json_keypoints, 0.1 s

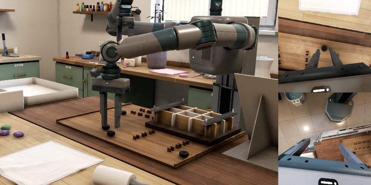R 468 -232 273, 0 0 -100, 0 100 0, 128. L 790 348 58, -1 0 -100, 61 -80 -1, 42. Base. Camera 1250 1431 425, -46 -87 -21, -89 46 3
{"right": {"points": [468.3, -232.4, 393.2, 468.1, -306.4, 273.2, 468.0, -158.4, 273.2]}, "left": {"points": [791.0, 347.6, 177.6, 808.8, 323.1, 57.4, 771.1, 372.7, 57.8]}, "base": [0.0, 0.0, 0.000]}

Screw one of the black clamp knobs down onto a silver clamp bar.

{"right": {"points": [467.7, -232.1, 393.5, 467.6, -306.1, 273.5, 467.6, -158.1, 273.5]}, "left": {"points": [790.4, 347.8, 170.5, 809.1, 323.5, 50.4, 771.4, 373.1, 50.6]}}
